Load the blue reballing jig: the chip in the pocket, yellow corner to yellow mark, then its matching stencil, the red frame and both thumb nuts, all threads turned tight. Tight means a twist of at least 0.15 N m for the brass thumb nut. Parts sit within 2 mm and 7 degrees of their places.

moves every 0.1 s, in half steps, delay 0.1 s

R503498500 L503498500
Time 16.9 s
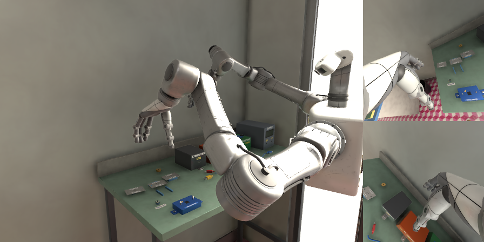C513 R525559565500600500419500558104t509490633i525612635m507613635r489613631e608532607 L482565452500600500581500442104t509510633i525388635m506387635r489387631e535564371

R503496500 L503496500
R503490500e497494500 L503488500e498490501
R503480500e497484500 L504478499e500480500
R506470500e497472500 L504470499e500470500
R506462500e499466498 L506462500e500464500
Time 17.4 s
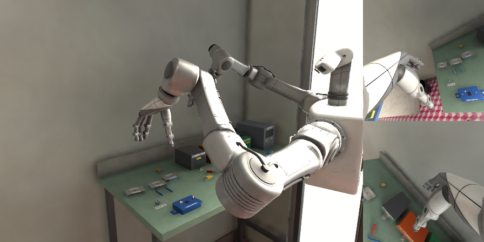C513 R524557565500600500419500558104t509490633i525612635m507613635r489613631e608530607 L481563452500600500581500442104t509510633i525388635m506387635r489387631e534562372

R503454500e497460497 L504452502e498454501
R503446500e496454495 L503446500e498448501
R503444500e497452497 L503444500e498446501
R503448500e497454497 L504448499e498450501
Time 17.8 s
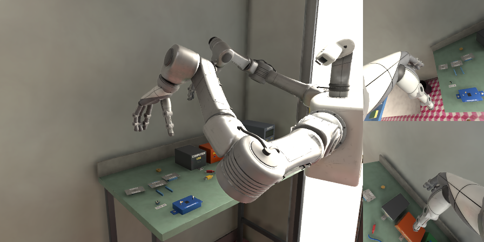C513 R525548565500600500419500558104t509490633i525612635m507613635r489613631e608522607 L482554452500600500582500442104t509510633i525388635m506387635r489387631e535553372

R503454500e499458498 L503452500e498454501
R503458500e497462500 L503458500e498458501
R504458502e497460500 L503458500e500458500
R504456502e497458500 L506454500e500456500
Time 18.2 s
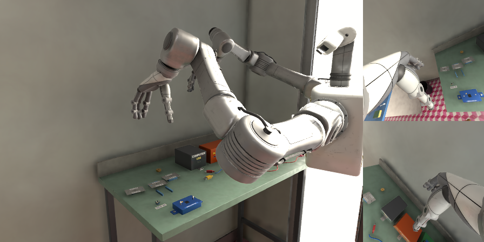C513 R525538565500600500419500558104t509490633i525612635m507613635r489613631e608512607 L481544452500600500582500442104t509510633i525388635m506387635r489387631e534544372

R506452500e499456498 L506452500e498454501
R504454499e496460498 L506454500e498456501
R503454500e496458498 L503454500e498454501
R503454500e496456498 L503452500e500452500
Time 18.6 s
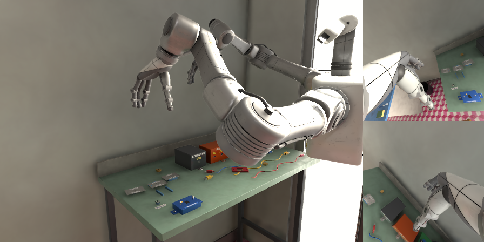C513 R525529565500600500419500558104t509490633i525612635m507613635r489613631e608503607 L482535452500600500581500442104t509510633i525388635m506387635r489387631e534535372

R503452500e499454498 L503450500e500450500
R504454502e497458500 L504454499e498454501
R504454502e497458500 L504454499e498454501
R503450500e496456498 L504450502e498452501
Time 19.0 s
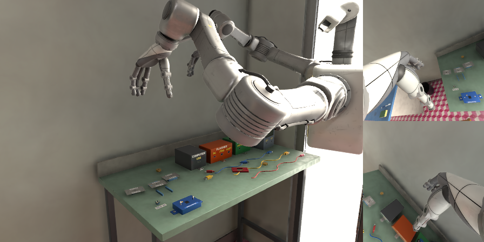C513 R525519565500600500419500558104t509490633i525612635m507613635r489613631e608493607 L482526452500600500582500442104t509510633i525388635m506387635r489387631e535525372

R503450500e497454497 L504450502e498450501
R504452499e497456497 L503452500e498454501
R506456500e497460500 L504456499e500456500
R506456500e497460500 L504454499e500454500
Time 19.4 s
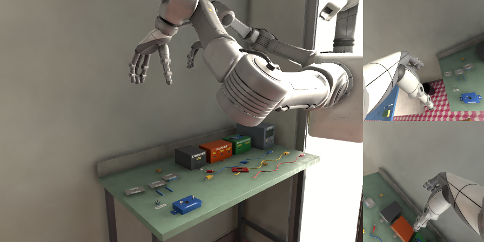C513 R524510565500600500419500558104t509490633i525612635m507613635r489613631e608484607 L481516452500600500582500442104t509510633i525388635m506387635r489387631e534516372

R504456502e497460500 L506456500e500456500
R503454500e496458498 L504454502e498456501
R503452500e496456498 L503452500e498452501
R503454500e497456500 L504454499e498454501
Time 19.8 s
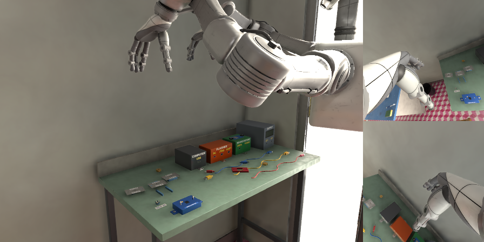C513 R525501565500600500419500558104t509490633i525612635m507613635r489613631e608475607 L482507452500600500581500442104t509510633i525388635m506387635r489387631e535507372

R504460502e497460500 L504460499e500460500
R506470500e497468500 L506468500e500468500
R506480500e497480500 L504478502e498476501
R503488500 L503488500
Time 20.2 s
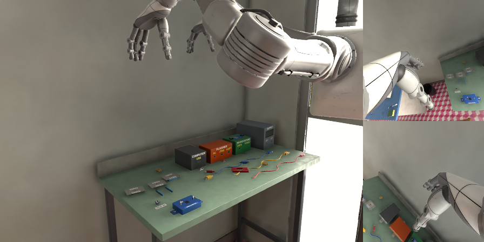C513 R525493565500600500419500558104t509490633i525612635m507613635r489613631e608466607 L482499452500600500581500442104t509510633i525388635m506387635r489387631e535499371

hold
hold
hold
hold
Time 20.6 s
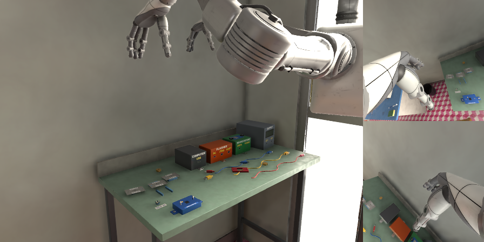C513 R524492565500600500419500558104t509490633i525612635m507613635r489613631e608465607 L481498452501600500581500442104t509510633i525388635m506387635r489387631e535498371

hold
R506498500 L506496500i499500500m500503500
Li497500500m499521497r499514501
Li494500500m499551481r499542493
Li493500500m500559455r500565465
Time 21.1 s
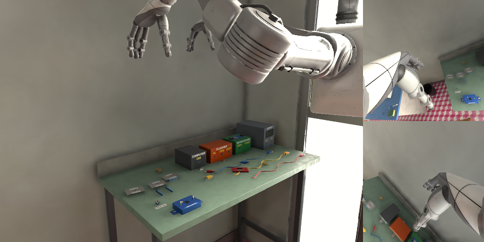C513 R525492565500600500419500558104t509490633i525612635m507613635r489613631e608465607 L482498452500600500582500442103t509510633i524387635m506394635r488390632e535497371

Lm501540451r501551445
Lm501515466r502526454
Lm501502487r501505477
Lm500500496r501501493
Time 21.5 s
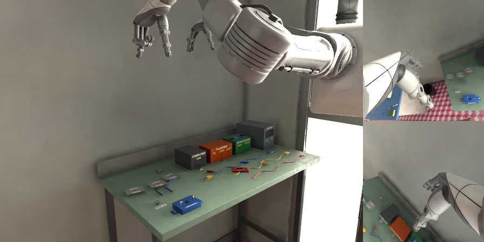C513 R525492565500600500419500558104t509490633i525612635m507613635r489613631e608465607 L481498452500600500582500442073t509510633i517389635m506453584r489456581e535497371

Lt500497501i499501500r500499495
L504506502t501494501i499504501r500499496
L503518503500496500500t501491500i499507500
L502540506501494502500t502490500i500508500
